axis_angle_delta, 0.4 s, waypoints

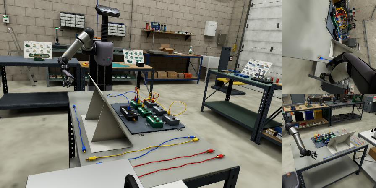R 503 -363 118, 36 -36 -86, 70 71 0, 11, tips 13 22 105, 13 56 105, 5 36 62, -8 34 55. Base. Camera 1932 -410 503, -88 39 -29, 38 92 8

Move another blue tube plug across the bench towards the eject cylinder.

position: 8.3 3.0 -1.8; rotation: -0.18 -0.35 0.92 34.3; thumb: 0.0 0.1 0.0; index: 0.0 0.0 0.0; middle: 0.0 0.0 0.0; ring: 0.0 0.0 0.0
base: 0.0 -0.1 0.0
